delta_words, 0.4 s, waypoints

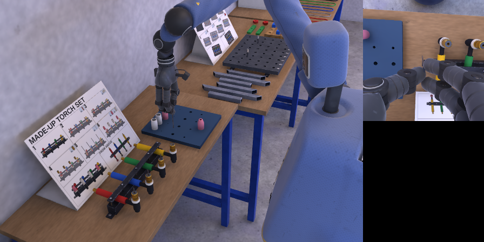R -84 796 1207, 1 100 -6, -45 -5 -89, 0, tips 0 -8 176, 15 9 178, -15 8 177. Base. Camera 998, -3 58 81, 100 5 0

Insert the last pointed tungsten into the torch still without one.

R left 4 up 4 near 67 tipnear 1t500501499i500498499m500500500
